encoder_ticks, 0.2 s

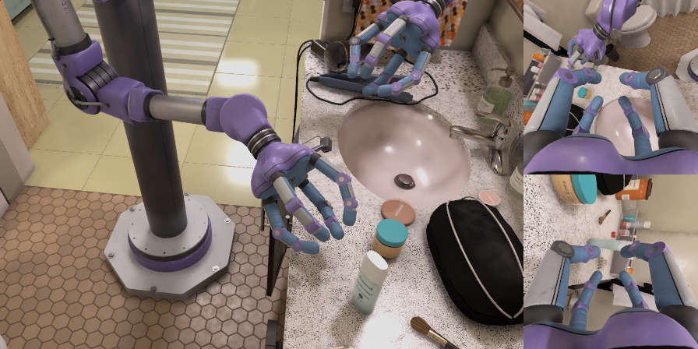R joints 4 -2 100 -33 -47 101, 719 -364 97, 85 -44 -28, -15 -72 68, 57, tips 0 -39 179, 38 0 179, 0 38 179, -38 0 179. L joints 52 -8 51 110 -140 66, 669 -45 199, -29 -80 -53, -96 26 12, 51, tips 0 36 179, 36 0 179, 0 -35 178, -36 0 179. Camera 823 -828 674, -32 64 -70, 89 46 2
2091,2025,3180,1676,1518,3195,57,0,-39,179,38,0,179,0,38,179,-38,0,179,2641,1957,2626,3295,451,2803,51,0,36,179,36,0,179,0,-35,178,-36,0,179

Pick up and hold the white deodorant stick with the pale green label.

2116,2007,3143,1625,1498,3247,57,0,-39,179,38,0,179,0,38,179,-38,0,179,2642,1955,2618,3300,456,2781,52,0,36,178,36,0,178,0,-36,178,-36,0,178
